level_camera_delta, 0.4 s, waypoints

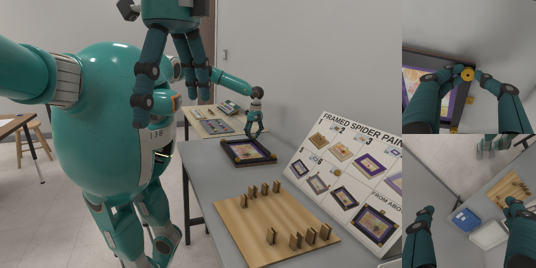R -35 70 301, 0 100 0, 42 0 91, 126, tips 0 -75 146, 12 74 147, -12 74 147. L 288 460 1129, 1 100 -3, 93 0 36, 17, tips 0 17 145, 12 -16 146, -12 -17 146. Base. Camera 1264, 0 37 93, 100 1 0

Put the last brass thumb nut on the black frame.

R500500500i500500500m500500500 L499501500501582497485t500489496i500508497m500509497 B500500500
